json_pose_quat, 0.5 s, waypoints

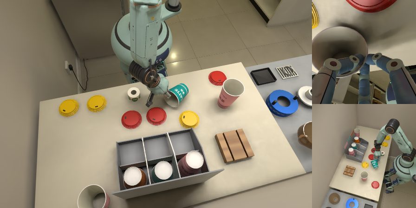R 266 -106 58, 1 43 -90, -100 -1 -2, 0, tips 0 -8 146, 7 5 146, -4 4 145. Base. Camera 637 -426 823, -39 28 -88, 58 82 0
{"arm": {"position": [0.266, -0.106, 0.058], "rotation": [0.161, -0.694, 0.686, 0.150], "gripper": 0.000, "thumb": [0.000, -0.008, 0.146], "index": [0.007, 0.005, 0.146], "middle": [-0.004, 0.004, 0.145]}, "base": [0.000, 0.000, 0.000]}

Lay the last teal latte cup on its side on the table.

{"arm": {"position": [0.266, -0.106, 0.051], "rotation": [0.160, -0.693, 0.686, 0.152], "gripper": 0.026, "thumb": [0.000, -0.022, 0.147], "index": [0.018, 0.010, 0.146], "middle": [-0.018, 0.010, 0.147]}}
